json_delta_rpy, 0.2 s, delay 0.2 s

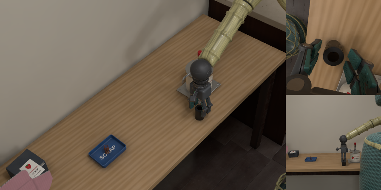R 649 21 67, -1 0 -100, 92 -38 -1, 60. Base. Camera 272 1220 1502, 33 -60 -73, -91 -41 -7

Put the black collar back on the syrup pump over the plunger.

{"arm": {"position": {"x": -0.2, "y": -0.3, "z": -4.2}, "grip": 0.52}}
